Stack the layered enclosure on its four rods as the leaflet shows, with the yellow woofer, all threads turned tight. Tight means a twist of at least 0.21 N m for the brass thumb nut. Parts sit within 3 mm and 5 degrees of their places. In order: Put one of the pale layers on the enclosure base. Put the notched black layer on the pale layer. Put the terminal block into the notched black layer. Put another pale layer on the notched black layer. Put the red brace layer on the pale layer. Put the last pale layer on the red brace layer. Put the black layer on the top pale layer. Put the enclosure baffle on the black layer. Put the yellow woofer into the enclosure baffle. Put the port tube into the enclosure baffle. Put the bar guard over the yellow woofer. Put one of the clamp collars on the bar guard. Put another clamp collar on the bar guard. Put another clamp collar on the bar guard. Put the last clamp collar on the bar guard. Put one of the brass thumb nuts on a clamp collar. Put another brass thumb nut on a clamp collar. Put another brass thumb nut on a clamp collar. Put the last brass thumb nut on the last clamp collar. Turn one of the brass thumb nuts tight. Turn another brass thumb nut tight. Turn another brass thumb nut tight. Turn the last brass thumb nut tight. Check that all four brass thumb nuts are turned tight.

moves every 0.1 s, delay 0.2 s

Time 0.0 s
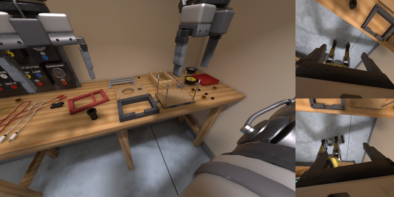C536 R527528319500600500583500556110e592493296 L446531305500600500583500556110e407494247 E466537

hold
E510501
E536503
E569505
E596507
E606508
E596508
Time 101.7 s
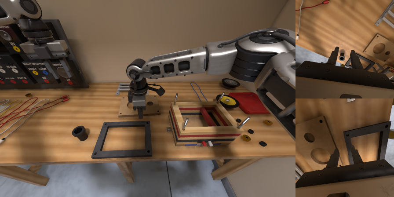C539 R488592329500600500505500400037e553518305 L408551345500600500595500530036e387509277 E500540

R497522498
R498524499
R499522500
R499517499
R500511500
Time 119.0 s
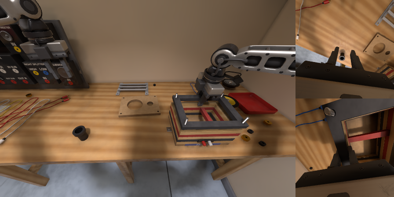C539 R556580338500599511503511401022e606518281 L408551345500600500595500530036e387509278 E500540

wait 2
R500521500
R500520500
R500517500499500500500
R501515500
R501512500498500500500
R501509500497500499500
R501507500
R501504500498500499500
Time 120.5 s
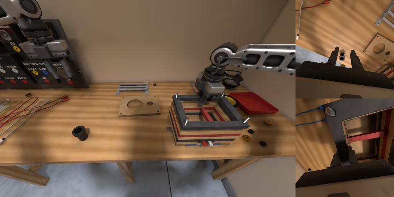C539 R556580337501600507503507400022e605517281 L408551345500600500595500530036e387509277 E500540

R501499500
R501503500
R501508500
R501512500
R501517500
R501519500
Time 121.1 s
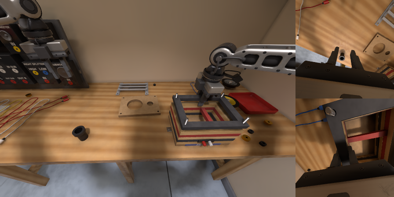C539 R556580337501600506503506400022e605518282 L408551345500600500595500530036e387509278 E500540

R501521500
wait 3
R501519500
R501517500
R501515500498500500500e498500502
R501512500e498500502
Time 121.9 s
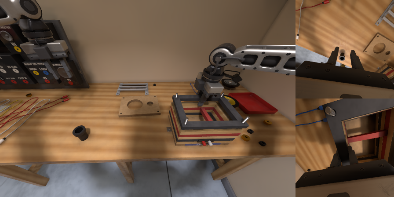C539 R556580337501600506503506400022e605518283 L408551345500600500595500530036e387509278 E500540

R501510501
R501507501
R501505501
R501502501497500499500
R501499501
R501498501
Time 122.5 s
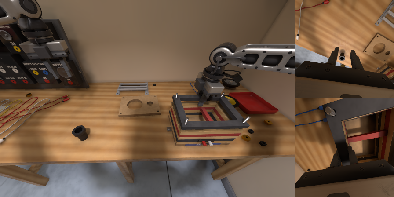C539 R556580337501600506503506400022e605517282 L408551345500600500595500530036e387509278 E500540

hold
R500499502
R500502501
R500507501
R500511501
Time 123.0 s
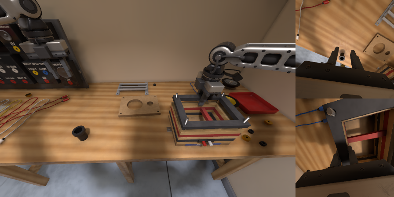C539 R556580337502600504503504400022e604517282 L408551345500600500595500530036e387509277 E500540

R500514501
R500516501
hold
hold
R500515501499500500500
R500512501498500501500
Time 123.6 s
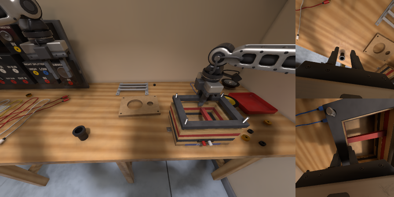C539 R556580337502600504503504400022e604517283 L408551345500600500595500530036e387509278 E500540

R500508500
R500503499497500501500
R500499499496500502500
R499497498
R500496499
hold
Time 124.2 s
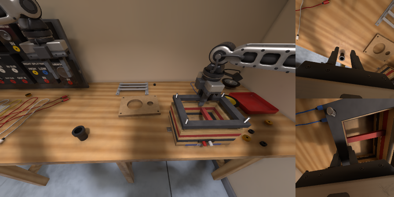C539 R556580336500600501503501400022e604517282 L408551345500600500595500530036e387509277 E500540

R500500500499500500500
R500500499
R500500499
R500500499499500500500
R500501500
R500502500
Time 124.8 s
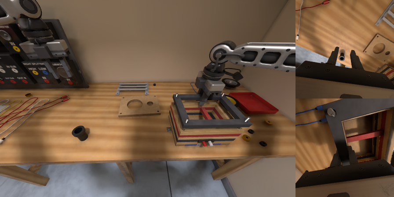C539 R556579336500600501503501400022e604517282 L408551345500600500595500530036e387509277 E500540

R500503499
R500503499
R500503499
hold
R500503499
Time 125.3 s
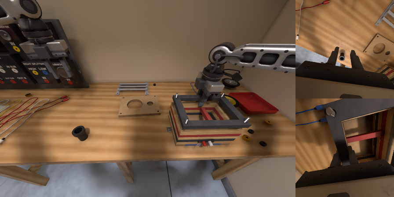C539 R556580336500600500503500400022e604517283 L408551345500600500595500530036e387509277 E500540

R500503500
hold
R500503501
hold
R500504500
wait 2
R500500499498500500500
R500496499497500499500
R499493499497500499500
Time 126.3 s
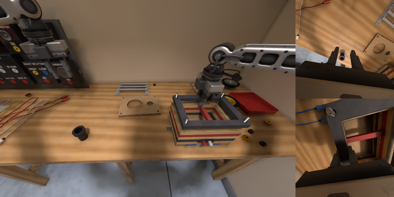C539 R556580336500600500503500400022e604517283 L408551345500600500595500530036e387509277 E500540

R499492499
R500495501499500500500
R500498502
R500501502
R500503501
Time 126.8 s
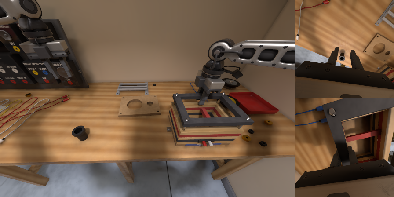C539 R556578336501600497503497400022e603516284 L408551345500600500595500530036e387509277 E500540

R500503501
R500503501
hold
hold
hold
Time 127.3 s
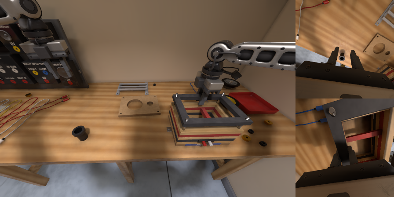C539 R556579336501600497503497400022e603517284 L408551345500600500595500530036e387509277 E500540

R500497501502500500500
R500494500503500500500
R500493500502500500500
R501494500
R500497501
R500500502
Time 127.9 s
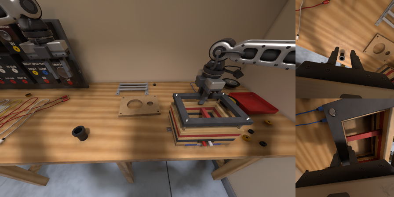C539 R556577336501600500503500400022e604516283 L408551345500600500595500530036e387509277 E500540

R500502502e498497501
R500503502
R500504502
R500504502
R500503502
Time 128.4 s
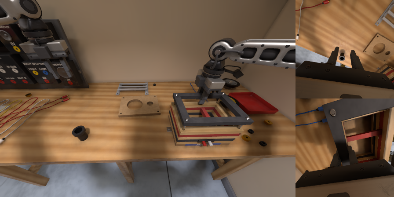C539 R556578337501600500503499400022e603516283 L408551345500600500595500530036e387509277 E500540

hold
hold
R500501502501500500513
hold
hold
R500501500
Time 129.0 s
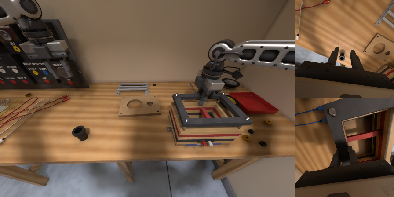C539 R556578337501600500503500400035e603516283 L408551345500600500595500530036e387509277 E500540

hold
R500498500
R499494499
R497488499
R496484499500500501500
R497485499
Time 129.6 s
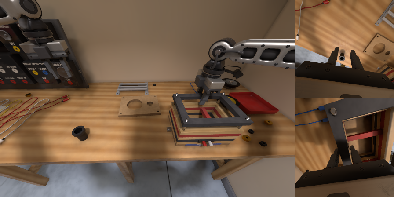C539 R555576337501600500503500400035e603515283 L408551345500600500595500530036e387509277 E500540

R498489499
R498495499
hold
R500500500
hold
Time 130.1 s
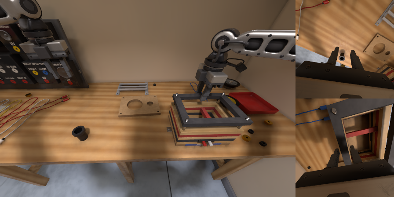C539 R554571336500600500503500400035e603513283 L408551345500600500595500530036e387509277 E500540

R500500500500500500465
R500500500
hold
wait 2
R500498499
R500498498
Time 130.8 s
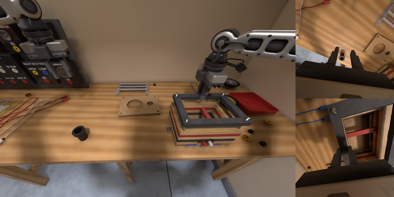C539 R554571336500600501503501400022e603513283 L408551345500600500595500530036e387509277 E500540

hold
R500501499
R500503499
R500504499
hold
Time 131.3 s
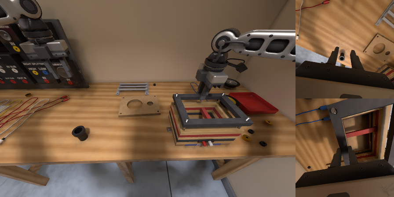C539 R554571336500600501503501400022e603514282 L408551345500600500595500530036e387509277 E500540

hold
hold
R500503499
R500506499
R500511499
R500514499
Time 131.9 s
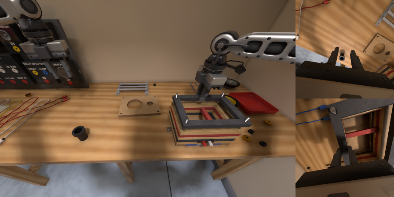C539 R554573336500600501503501400022e603514282 L408551345500600500595500530036e387509277 E500540

R500512499
R500508499499500500500
R500504499
hold
hold
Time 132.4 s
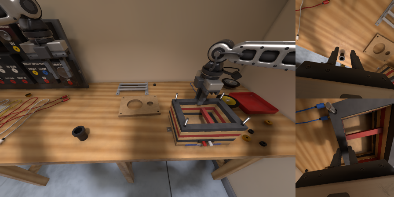C539 R554578336500600501503501400022e603516283 L408551345500600500595500530036e387509277 E500540

hold
R500500499499500500515
hold
hold
hold
hold
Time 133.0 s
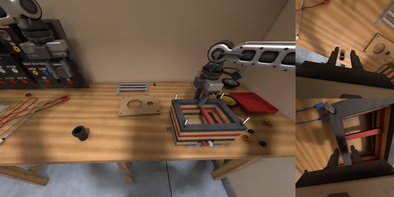C539 R554579336500600500503500400037e603517283 L408551345500600500595500530036e387509277 E500540

hold
R499491500
R498481501500502500514
R493470501500509500500e494484500
R485462501500517500500
R475462502500528500500
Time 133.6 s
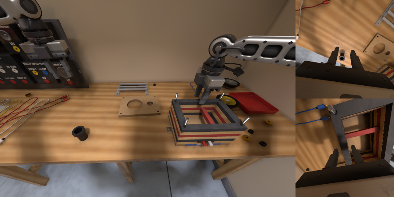C539 R553571336500600500497500400051e602513283 L408551345500600500595500530036e386509277 E500540

R467467503500538500500
R463473504500543500500
R461478504500546500500e468478511
R460489503500547500500
R460501503500547500500
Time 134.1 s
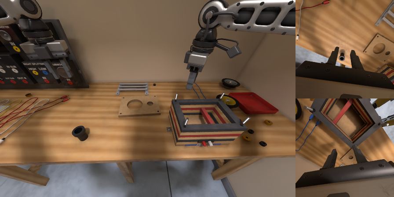C539 R535554338500600500433500426051e588502289 L408551345500600500595500530036e386509277 E500540

R460513504500547500500
R460521504500547500500
R460525503500547501500
R460526504500547501500e464500510
R460525504500547500500
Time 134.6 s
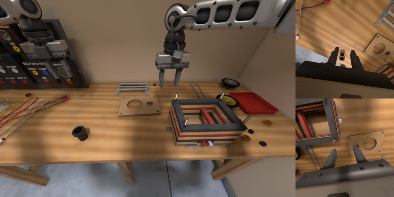C539 R513561339500600500400500505051e570499296 L408551345500600500595500530036e387509277 E500540

R460524504501547500500
R460525503501548500500
R461525503500547500500
R462525504500545501500
R465526503500542501500
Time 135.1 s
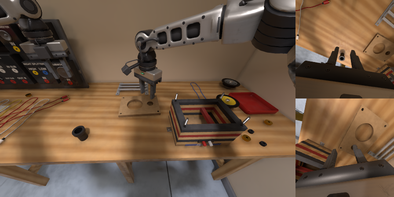C539 R493574341501600500434500576051e552501299 L408551345500600500595500530036e386509277 E500540

R472528502500533500500
R481527502500523500500e481522504
R490522502501512500500e492518504
R497515500501504500500
R499507500500501500500
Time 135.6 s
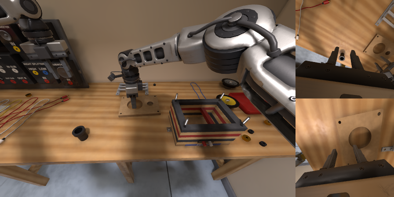C539 R478589342500600500491500600051e534513302 L408551345500600500595500530036e387509277 E500540

hold
hold
hold
R501504500
R501510500
R501518499e502512503
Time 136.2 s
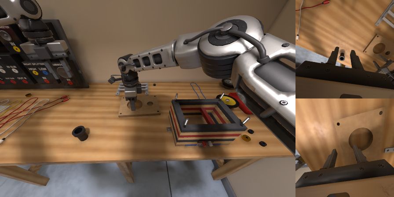C539 R478591343500600500492500600051e533515302 L408551345500600500595500530036e386509277 E500540

R500523499e503519505
R500524500500501501500
R500522501
R500517500
R499511500
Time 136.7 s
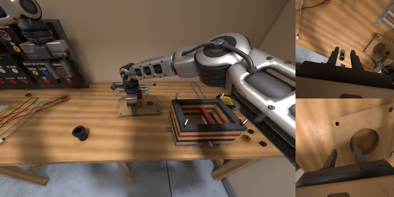C539 R478602342500600500493500600051e534523304 L408551345500600500595500530036e387509277 E500540

R500505500
hold
hold
R500500500500500500460
R500500500500500500460
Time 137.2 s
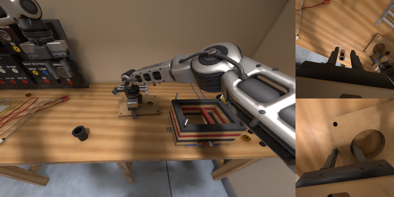C539 R478606342500600500493500600051e533524304 L408551345500600500595500530036e387509277 E500540

R500500500500500500460
R500500500500500500490
R500500500500500500490
R500500500500500500490
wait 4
R500492500
R500482500
R500466501
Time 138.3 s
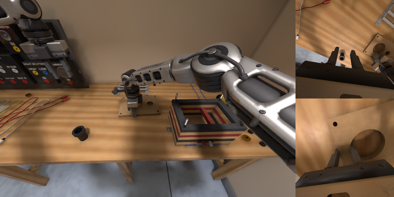C539 R478606342500600500493500600034e533524304 L408551345500600500595500530036e387509277 E500540

R500452500
R500444501
R501443500
R506446497
R512449494
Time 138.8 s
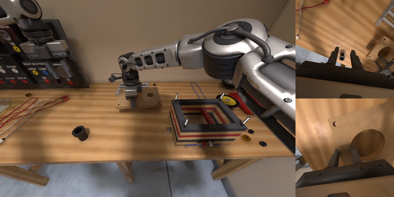C539 R478587342499600499493501600034e536514302 L408551345500600500595500530036e387509277 E500540

R523455489
R533460483501501499500
R542465479
R547469476500501500500
R551476474499502500500
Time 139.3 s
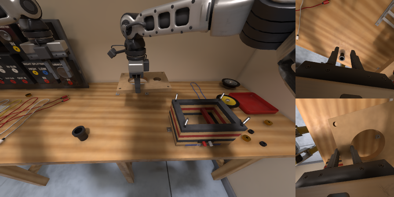C539 R490559336500600500493500600034e553494295 L408551345500600500595500530036e387509277 E500540

R553482473
R554489472500501499500e552489472
R553495473500501499500e550494470
R547500476500501499500
R539504480500501499500
